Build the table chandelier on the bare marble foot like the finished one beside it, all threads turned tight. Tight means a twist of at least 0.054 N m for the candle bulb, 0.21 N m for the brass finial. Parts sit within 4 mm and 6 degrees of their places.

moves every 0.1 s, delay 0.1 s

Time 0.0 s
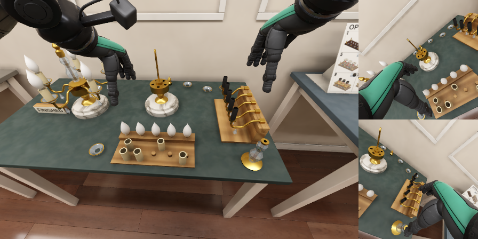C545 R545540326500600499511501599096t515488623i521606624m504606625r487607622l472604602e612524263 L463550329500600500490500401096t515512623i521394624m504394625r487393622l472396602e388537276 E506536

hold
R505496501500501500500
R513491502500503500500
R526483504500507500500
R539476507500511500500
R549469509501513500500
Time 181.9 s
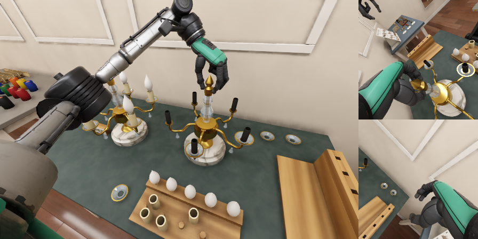C540 R622514304500600500520500598041t515519624i523575625m506575625r490540566l478539560e618509208 L520554353500600500414500551024t515473624i524433626m507434625r490459557l478459551e444536318 E523532

L499500499500447499500t500502500i500498500l500500501e458501492
L500500499500447499500i500498500r500500502l500500502
L500499499500447500500l500500503
L500499498500447500500l500500503
L500500499500447500500r500500504l501502505
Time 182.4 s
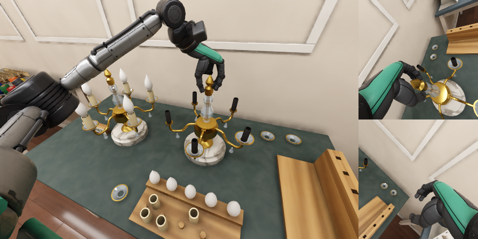C540 R622514304500600500520500598041t515519624i523575625m506575625r490540566l478539560e618509208 L519554353500600500412500453030t515475624i524430626m507431625r490459559l478459553e426537315 E523532

L500500499500447500500i500501499
L500499499500446500500m500499500l500500502e523487506
L500499499500450500500r500500502l500500502
L500499500501467500500r500500502
Lr500500502
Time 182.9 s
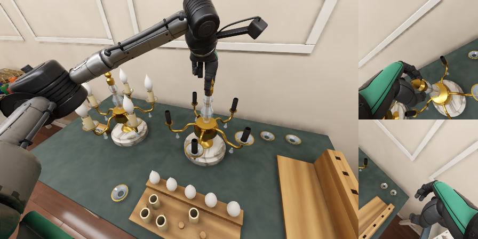C540 R622514304501600500520500598041t515519624i523575625m506575625r490540566l478539560e618509208 L519554352501600500475500403030t515475624i524431625m507430625r490459563l478460558e432532316 E523532

Lr500500502
L499500500499500501500
Lr500501501
hold
hold
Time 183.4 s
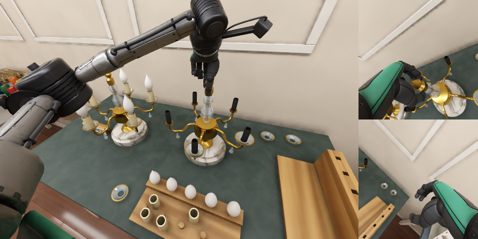C540 R622514304500600500520500598041t515519624i523575625m506575625r490540566l478539560e618509208 L519554352500600500487500401030t515475624i524431625m507430625r490460566l478460559e435531317 E523532

hold
L500499499500501500500t500496500i500504500m500505500
L501499499500506499500
L501500499500523499500t500496500i500504500m500505500
L500501500500541500500t500501500i500504500m500505500
L499500501500551500500t500498500i500501500m500501500e473508493
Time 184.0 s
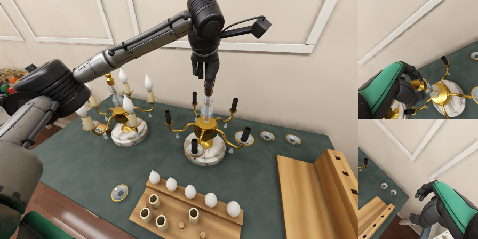C540 R622514304500600500520500598041t515519624i523575625m506575625r490540566l478539560e618509208 L520554352501600500474500403023t515472624i524434625m507435625r490460566l478460559e432532317 E523532

L500500500500553500500t500493498i499503499m500503498r500500498l501500499
L500500499500553499500t501487497i499505498m499504498r500500497l501500497
L501500499500553499500t501488497i499507498m499505498r500500497
L501499500500553499500t502488497i499508498m500506498r500500497l501500498
L501499500500553500500i499509498r500500497l500500498
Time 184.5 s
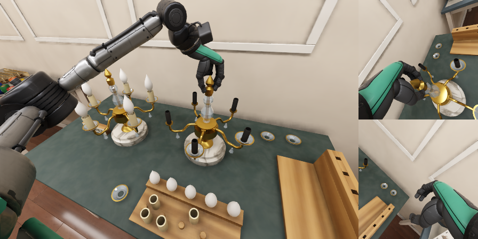C540 R622514304500600500520500598041t515519624i523575625m506575625r490540566l478539560e618509208 L520554352500600500408500462020t515470624i523434625m506437625r490460563l479460557e425537315 E523532

L501499500500554500500i499508498r500500497l500500498
L501499499500554499500t501488497r500500497l500500498
L501499499501553499500e548488506
L501499499501550500500r500499498l500499498
L501499499501532500500
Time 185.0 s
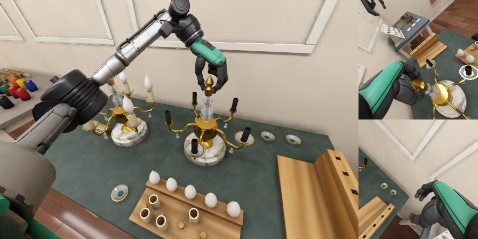C540 R622514304501600500520500598041t515519624i523575625m506575625r490540566l478539560e618509208 L520554353501600500415501552019t515470624i523435625m506437625r490460559l479460554e444537318 E523532

L500499499500513500500
Lt501487496r500499499l500499499
hold
Lt501490498i500505499m500503499
L500499500501499501500t500497500i500502500m500501500
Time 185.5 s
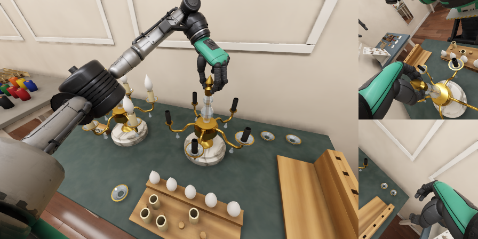C540 R622514304500600500520500598041t515519624i523575625m506575625r490540566l478539560e618509208 L520554353501600500433501574019t515471624i523435625m506438625r490459557l478459552e453534318 E523532

L500499500501494501500t500501500i500499500m500499500r500501501l500501501
L499499500501477501500t500501500
L498500500501459500500t500501500i500498500m500498500
L497500499500449500500t500502500i500497500m500497500e447510496
L498500499500447499500t500503500i500497500m500497500
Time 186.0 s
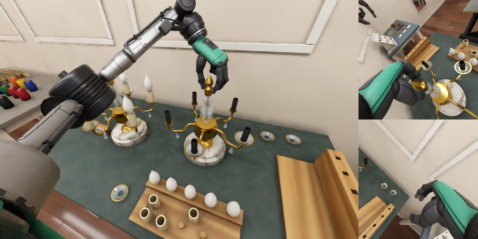C540 R622514304500600500520500598041t515519624i523575625m506575625r490540566l478539560e618509208 L520554353499600501414499551023t515473625i524434625m506436625r491460558l478459552e444537318 E523532

L499500499500447499500i500499500
L500500499500446499500
L500500499500447500500m500498500r500500502l501501502
L500499499501447500500l501502503e489488497
L500499499501447499500i500499500r499499504l501501505
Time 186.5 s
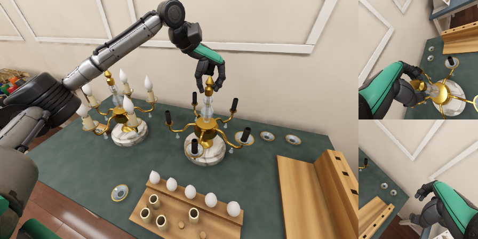C540 R622514304500600500520500598041t515519624i523575625m506575625r490540566l478539560e618509208 L520554353499600500408499461029t514476624i524431625m506433625r491460559l478460553e426537315 E523532

L499499499501446499500m500499500r499500504
L500499499500447499500r500501503l500500503
L501499499500450500500r500501503
L501499499500467500500r500500502l500500502
Le511495502
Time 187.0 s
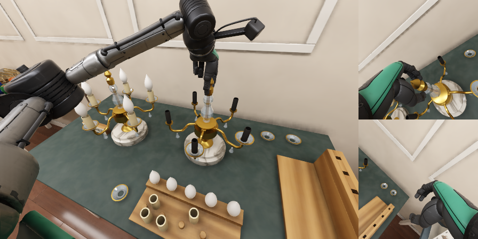C540 R622514304500600500520500598041t515519624i523575625m506575625r490540566l478539560e618509208 L519554352501600501467501406030t514476624i524430625m507431625r490460564l479461558e432531316 E523532

Lr500499501
Lr500500501
L499500500
hold
Lt501494500i500505500m500504500
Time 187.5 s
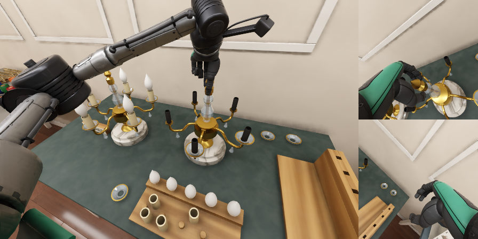C540 R622513304501600500520500598041t515519624i523575625m506575625r490540566l478539560e618509208 L519553352500600501487501401030t514476624i524430625m507431625r490460566l479461560e435530317 E523532

L500501500499502500500
L500501500499514500500t500495500i500505500m500504500
L500501500499533500500t500500499i500501500m500504501
L500500500500547500500t500498499i500502499m500501500e472508493
L499500501500552500500t500492498i499504499m500503498r500500498l500500498
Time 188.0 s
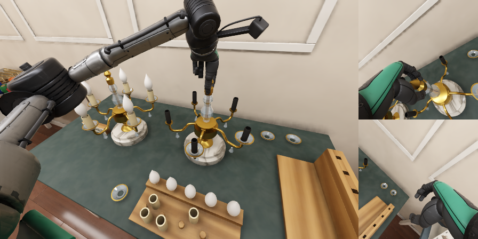C540 R622513304500600500520500598041t515519624i523575625m506575625r490540566l478539560e618509208 L519554352500600500474500404023t515472625i524434626m506435625r490460566l479461560e431531316 E523532

L500500501500553499500t500486496i499506498m500505497r500500497l501500497
L501500500499553499500t500485496i499508498r500500497
L501499500499553499500t501487497r500500497l501499497
L501499500500553499500m499505498r500500497
L501499500500554499500r500500497l500500498
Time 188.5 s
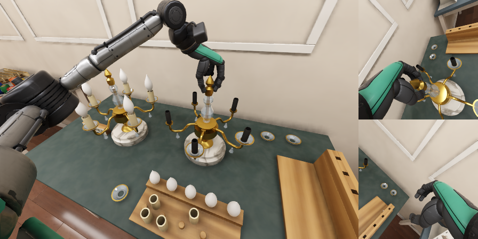C540 R622514304501600500520500598041t515519624i523575625m506575625r490540566l478539560e618509208 L520554353499600499404499471019t515470624i524435625m507436625r490460563l479461557e427537315 E523532

L501499500500554499500r500500497l500500498e539497508
L502500500500553499500
L502499500501553500500r500499497l500499498
L501499499500542500500
L501499499500522500500
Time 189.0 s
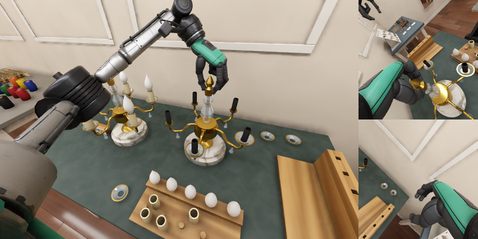C540 R622514304501600500520500598041t515519624i523575625m506575625r490540566l478539560e618509208 L520554353500600500420501560019t516470624i524435625m506437624r490460558l479460553e447535318 E523532

Lt500487496m500503499r500499499l500499498
hold
L500499499501500501500
Lt500493498i499504499m500502499
L500499499501498501500t501500500i500501500m500501500l500500501
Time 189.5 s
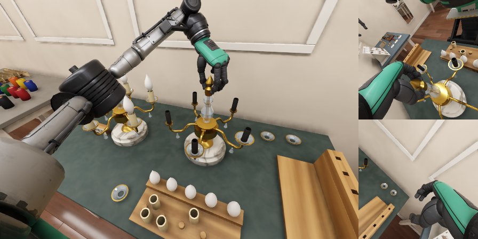C540 R622514304501600500520500598041t515519624i523575625m506575625r490540566l478539560e618509208 L520554353500600500433501574019t515470624i524435625m506437624r490459556l478459551e454533318 E523532

L500499499501486500500t500501500i500499500m500499500
L499499500501467500500t500501500i500498500m500498500e461509500
L498499500501453500500t500501500i500497500m500497500
L498500499500448500500t501501500i500497500m500497500
L499500498500447499500t501502500i500497500m500497500
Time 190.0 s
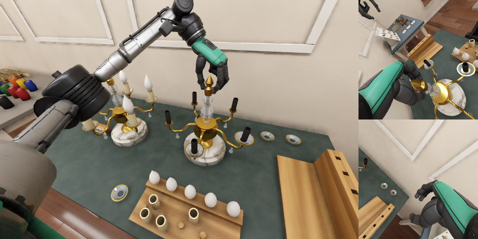C540 R622514304500600500520500598041t515519624i523575625m506575625r490540566l478539560e618509208 L520554353499600501410499543025t515473625i524433626m506435624r490459557l478459552e441536318 E523532

L499500499500447499500i500499500r500501502l500500501e461496491
L499499499500447499500t500502500r500501504l501502505
L499499499500447499500m501499501
L500500499501447499500m501499501r500500506l500501502
L500500499500447500500l500500502
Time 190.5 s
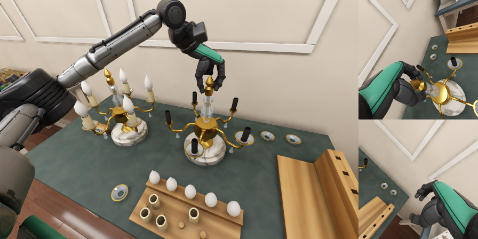C540 R622514304500600500520500598041t515519624i523575625m506575625r490540566l478539560e618509208 L519554352500600501412500453029t516475624i524431626m506432625r490460560l479460556e424535314 E523532

L501499499500447500500m500499500r500500504
L501499499500446500500
L500499500501457500500l500500502
L500499500501478500500
hold
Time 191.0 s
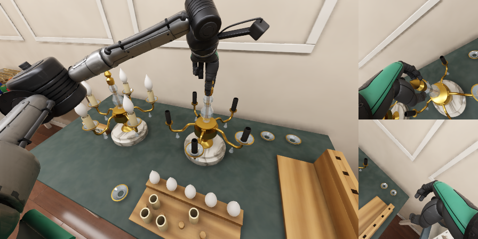C540 R622514304500600500520500598041t515519624i523575625m506575625r490540566l478539560e618509208 L520554352500600501475501403030t515476625i524431626m506431625r491460565l478460558e433530317 E523532

L499500500499499501500
hold
hold
L500500499500502500500t500495500i500506500m500505500
L500500499499506499500
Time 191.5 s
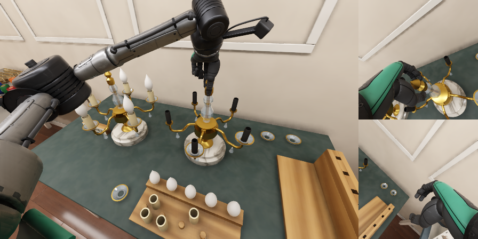C540 R622514304500600500520500598041t515519624i523575625m506575625r490540566l478539560e618509208 L519554352500600501487501401030t515476625i524431626m506430625r491460566l478460559e435530317 E523532

L499500500499523500500t499495500i500506500m500505500e481501496
L499500500499541500500t499495500i500501500m500505500
L499500500500551500500t500495499i499504499m500501500
L500501500500553499500t500490497i498508498m500503498r500500498l501500498
L500500500500553499500t501487496i498511497m500506497r500500497
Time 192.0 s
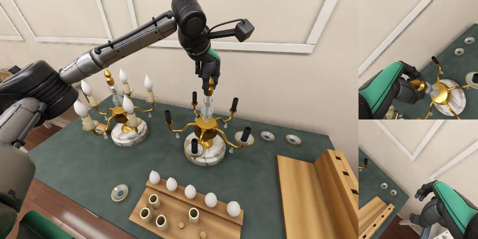C540 R622514304500600500520500598041t515519624i523575625m506575625r490540566l478539560e618509208 L519554352499600500442499419021t516471625i524434626m506435626r491460566l478460559e427532315 E523532

L500500500499553499500l501499497
L501500500499553499500t501488496r500500497
L501500500500554499500l500500498e524504507
L501499500500554499500i499509497r499500497l500500498
L501499500500553500500
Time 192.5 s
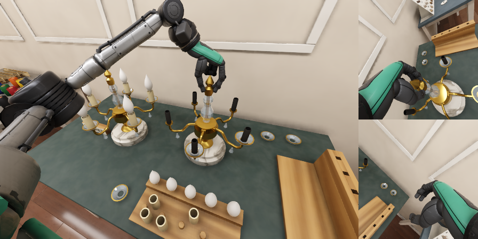C540 R622514304500600500520500598041t515519624i523575625m506575625r490540566l478539560e618509208 L520554353500600500400500498020t515470624i524435626m506436625r491460561l479460555e430537316 E523532

L501499500500553500500r500499497l500499498
L501499500501550499500
L500499499500532499500
L500499499500513500500r500499498l500499498
hold
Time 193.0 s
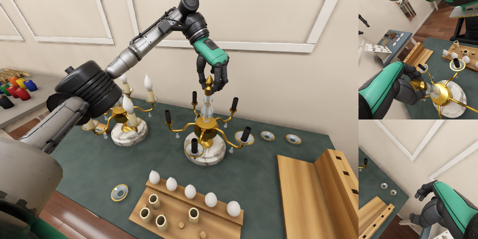C540 R622514304500600500520500598041t515519624i523575625m506575625r490540566l478539560e618509208 L520554353501600499431501573020t516471624i525436625m506437625r490459558l479459553e452534318 E523532

hold
L499498500501498501500t500490498i499506499m500503499
L499498500501494501500t500497499i499502499m500501499
L499498500501477500500t500501500i500499500m500499500l500500501e472503501
L498499500501459500500t500501500m500499500
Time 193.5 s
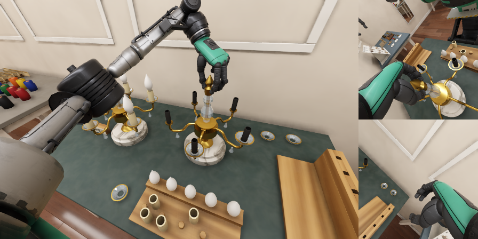C540 R622514304500600500520500598041t515519624i523575625m506575625r490540566l478539560e618509208 L520554353500600500432500573020t516471624i525435626m506436625r490458556l478458551e452533318 E523532

L497499500501449500500t500501500i500498500m500498500
L498500499500447499500t501502500i500498500m500497500
L499500499500447499500t501503500i500497500m500498500
L500500499500446499500m500499500e466494491
L500499499501446499500t500501500
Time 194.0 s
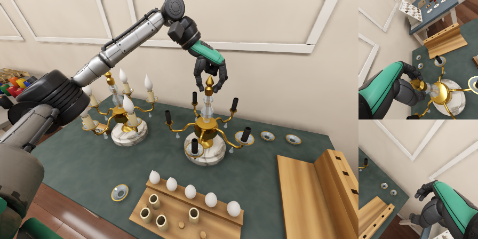C540 R622514304500600500520500598041t515519624i523575625m506575625r490540566l478539560e618509208 L519554353499600500400499498027t516474624i525432626m507432625r490458556l478458552e430537316 E523532

L499499499501447499500m500499500r500501504l500500501
L499500499500447499500t499501500i499500500m500499500l501503503
L500500499500447500500m500499500r500501507l500502503
L501499499500447500500
L501499499500450500500r500500504l501502503e530487507
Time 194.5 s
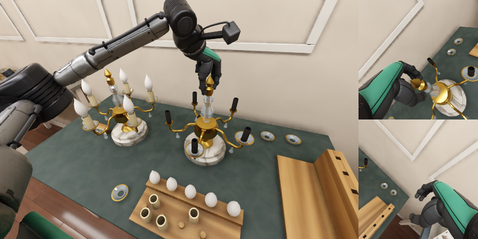C540 R622514304500600500520500598041t515519624i523575625m506575625r490540566l478539560e618509208 L519554352500600501435501424030t516476624i524430626m507431625r491459560l478460554e426532315 E523532

L501499499501467500500l501501503
L500499500r500500502
R499499500 Ll500500502
hold
L500500500499500500500t500497500i500504500m500502500l500500501
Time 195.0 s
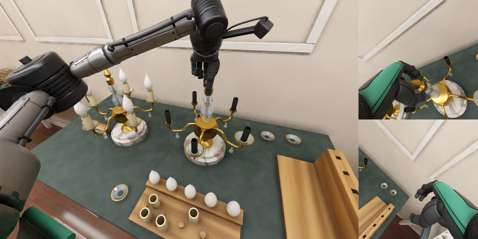C540 R622514304500600500520500598041t515519624i523575625m506575625r490540566l478539560e618509208 L519554352500600501487501401030t515476624i524430626m507431625r491460566l479461558e434528317 E523532

L500500500499501500500t500495500i500506500m500505500
L500501500498506500500i500506500
L499501500499523500500t500496500i500502499m500505500
L499501500499541500500t500498500i499503499m500501500
L499500500500551499500t500492498i499506499m500502499r499500498l500499499
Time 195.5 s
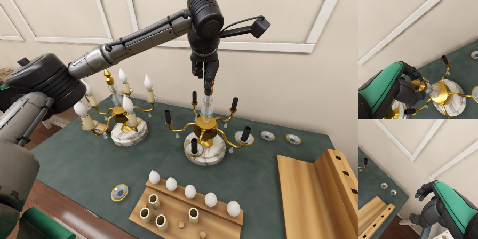C540 R622514304500600500520500598041t515519624i523575625m506575625r490540566l478539560e618509208 L519554352500600499474499404023t516473625i524435626m507436625r491460566l479461559e431529316 E523532

L500500500499553499500t500487496i499509498m499504498r500500497l501500497e480510494
L501500500500553499500t500488496i499510497m499505498r500500497l501499497
L501499500500553499500t501488497i499512497m500506498r500500497
L500499499500554499500r500500497l501500498
L500499499499554499500r500500497l500500498
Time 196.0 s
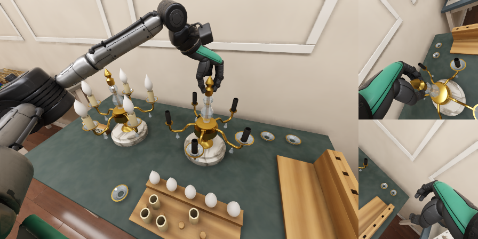C540 R622514304500600500520500598041t515519624i523575625m506575625r490540566l478539560e618509208 L519555353499600500408499461019t515470624i524435626m506437625r490460563l479460556e425535314 E523532

L500499499499553499500i498511497r500500497l500500498
L500499499500553499500
L500499499500553499500t502487496r500499497l500499498e550490506
L500499499500550500500t502490497i498510497m500504498
L500499499500533500500t502491498i498509498m500504499l500499498
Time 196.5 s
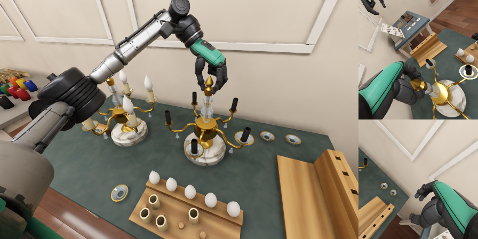C540 R622514304500600500520500598041t515519624i523575625m506575625r490540566l478539560e618509208 L520555353501600499414501552019t515470624i524435626m506437625r490460559l479460553e443536318 E523532

Lt502492498m500503499r499499499
Li499508498r499499499l500499499
Lt502490498
Lt501492498i499506498m500502499r500499499
L498499500501499500500t501498500i500502500m500501500r501500500
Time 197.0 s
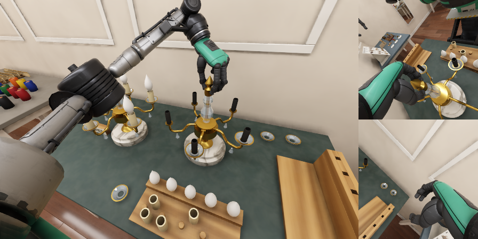C540 R622514304500600500520500598041t515519624i523575625m506575625r490540566l478539560e618509208 L520555353501600499433501574019t515471624i524436626m506437625r490458557l478458551e453533318 E523532

L497499500501494500500t500501500i500499500m500499500r500500501l500501500
L497499500501477500500t500502500i500499500
L497499500501459500500t500502500i499499500m500498500e452510499
L497499499500449500500t501502500i499498500
L497500499500446499500t501504500i499495499m500497499r500501501l501500501
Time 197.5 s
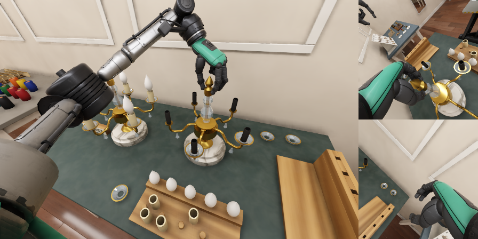C540 R622514304500600500520500598041t515519624i523575625m506575625r490540566l478539560e618509208 L520554353500600501414500552024t514473624i524433627m507434626r490458557l478459551e443535318 E523532

L499500500500445499500t500503500i500496499m500497499r500502503l501501503
L499500500500446499500t500501500i500498499r500503504
L500500499500447499500i501501500m500499500r500501506l500501506e478489493
L500499498500447500500
L500499498500447500500r500499503
